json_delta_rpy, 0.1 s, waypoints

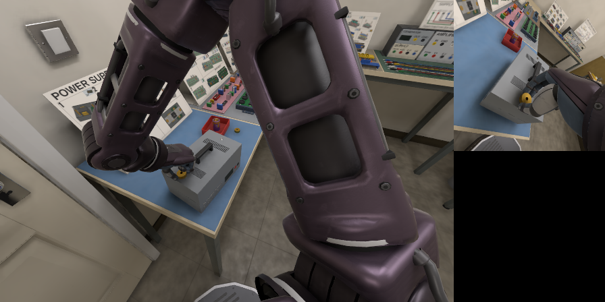R 409 -78 132, 0 0 -100, 34 -94 0, 21, tips 14 23 105, 21 56 106, 4 56 105, -9 36 47, -18 35 43. Base. Head -31 46. Camera 120 -42 483, 60 -36 -72, -51 -86 0

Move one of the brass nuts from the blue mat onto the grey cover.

{"arm": {"position": {"x": -0.5, "y": -0.6, "z": 0.0}, "rotation": {"roll": 0.3, "pitch": -0.3, "yaw": 41.2}, "grip": 0.30, "thumb": {"thumb_x": -0.9, "thumb_y": -0.7, "thumb_z": -0.1}, "index": {"index_x": -0.1, "index_y": 3.1, "index_z": 0.0}, "middle": {"middle_x": 0.0, "middle_y": 1.6, "middle_z": -0.1}, "ring": {"ring_x": -0.1, "ring_y": 0.1, "ring_z": 1.4}, "little": {"little_x": 0.7, "little_y": -1.0, "little_z": 1.0}}, "base": {"forward": 0.1, "left": -0.2, "turn_left": 0.0}, "head": {"pan": 0.7, "tilt": 0.1}}
